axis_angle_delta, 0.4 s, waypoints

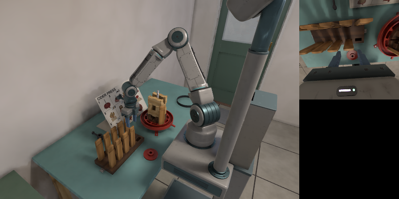R 446 82 215, -1 0 -100, -1 -100 0, 53. Base. Camera -82 738 894, 45 -72 -53, -85 -53 1

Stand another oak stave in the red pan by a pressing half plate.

position: -0.2 0.1 -5.3; rotation: 0.81 -0.48 -0.33 0.1
base: 0.0 0.0 0.0
